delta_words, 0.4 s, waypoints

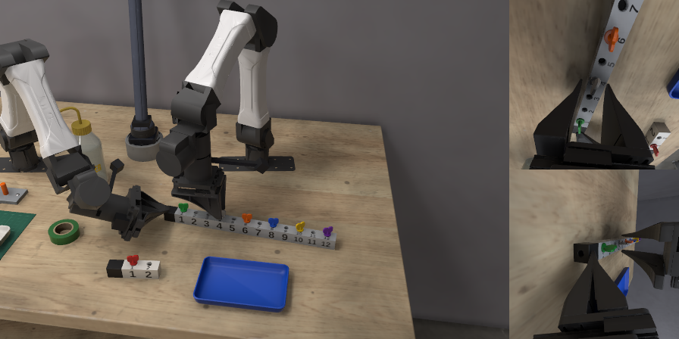R -191 678 831, 87 45 19, 44 -89 9, 0. L -66 667 812, 0 100 -1, -14 -1 -99, 32. Camera 710, 1 57 82, 100 -1 0

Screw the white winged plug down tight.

R tipaway 0 L left 1 near 3 ccw 51 tipleft 1 open 1
